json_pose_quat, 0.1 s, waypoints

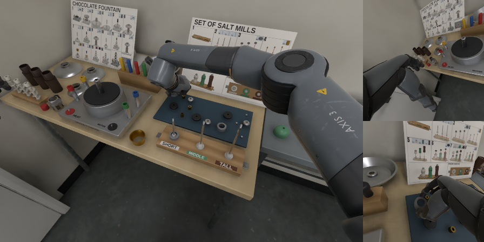R 710 29 917, 32 25 -91, 52 -85 -4, 18, tips 16 21 123, 25 66 125, 6 44 68, -13 40 60. L 444 453 1107, 1 1 -100, -88 -47 -1, 96, tips 17 13 122, 29 -106 123, 6 -107 125, -18 -107 121. Base. Head 0 49. Camera 129 1 1391, 66 0 -75, 0 -100 0
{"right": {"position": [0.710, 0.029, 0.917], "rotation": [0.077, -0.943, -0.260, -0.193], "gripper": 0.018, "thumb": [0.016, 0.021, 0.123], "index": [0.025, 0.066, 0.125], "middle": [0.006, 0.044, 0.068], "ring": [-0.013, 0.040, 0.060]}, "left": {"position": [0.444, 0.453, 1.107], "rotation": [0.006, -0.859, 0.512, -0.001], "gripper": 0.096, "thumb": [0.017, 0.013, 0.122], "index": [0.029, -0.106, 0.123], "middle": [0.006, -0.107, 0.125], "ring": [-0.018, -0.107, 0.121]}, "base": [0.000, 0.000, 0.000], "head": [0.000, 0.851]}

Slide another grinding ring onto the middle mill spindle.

{"right": {"position": [0.689, 0.020, 0.932], "rotation": [0.077, -0.942, -0.266, -0.192], "gripper": 0.003, "thumb": [0.018, 0.026, 0.122], "index": [0.025, 0.062, 0.124], "middle": [0.006, 0.044, 0.066], "ring": [-0.013, 0.040, 0.059]}, "left": {"position": [0.443, 0.453, 1.108], "rotation": [0.007, -0.858, 0.514, 0.001]}, "head": [-0.009, 0.850]}
